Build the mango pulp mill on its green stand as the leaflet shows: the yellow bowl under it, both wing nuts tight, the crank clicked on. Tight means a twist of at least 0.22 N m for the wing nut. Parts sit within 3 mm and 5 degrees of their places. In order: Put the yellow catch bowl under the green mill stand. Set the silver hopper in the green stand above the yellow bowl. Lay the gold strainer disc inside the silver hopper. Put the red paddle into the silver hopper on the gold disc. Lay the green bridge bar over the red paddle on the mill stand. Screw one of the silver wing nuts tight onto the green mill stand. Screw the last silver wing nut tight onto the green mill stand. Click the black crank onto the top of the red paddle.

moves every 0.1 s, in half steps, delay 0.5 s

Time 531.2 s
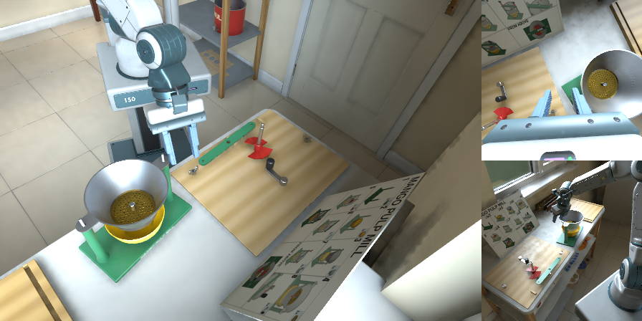C550 R484630361518593467411501455041e416537435

R574510570490494494500
R572516570490494494500
R567526570492494494500
R563534571492494494500
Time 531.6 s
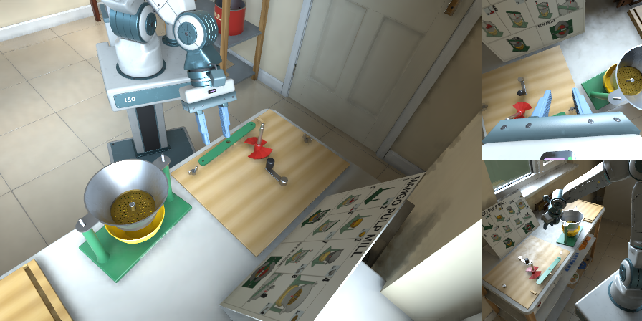C550 R502629377523589461413501451045e429531445

R559542570492496494500
R555544569493496496500
R546540558495496495500e541514483
R534530543495498495500
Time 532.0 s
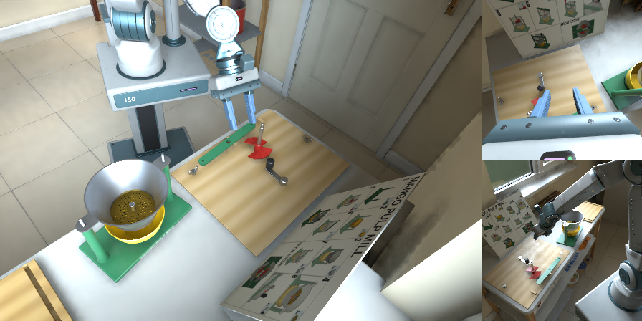C550 R518633392528585456415501447044e440529451

R518516522
hold
hold
hold
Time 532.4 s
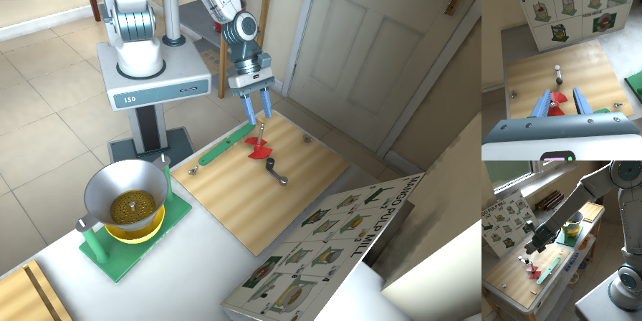C550 R530642407533581452417501444044e451531450

R500500500
hold
hold
R501520504500498500500
